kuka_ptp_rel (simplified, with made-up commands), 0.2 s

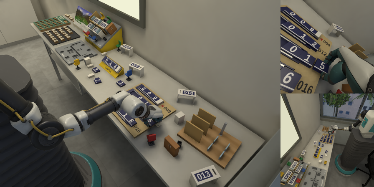R joints 8 19 77 15 -47 4, 489 -383 42, 3 -1 -100, 99 -12 3, 29, tips 15 23 124, 23 67 125, 6 68 126, -10 42 57, -22 41 52. Torso joints 458. Base. Camera 51 -752 754, 52 53 -68, 70 -71 -1

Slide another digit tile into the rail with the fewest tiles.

PTP_REL {A1 -0.13, A2 -0.04, A3 -0.05, A4 -0.25, A5 0.40, A6 0.36}
GRIP(14.7)
SET_thumb({thumb_x 0.1, thumb_y 1.0, thumb_z -0.2})
SET_index({index_x 0.0, index_y -1.3, index_z 0.0})
SET_middle({middle_x 0.4, middle_y -1.3, middle_z -0.2})
SET_ring({ring_x 0.3, ring_y 1.0, ring_z -0.4})
SET_little({little_x 0.7, little_y -0.1, little_z -1.0})
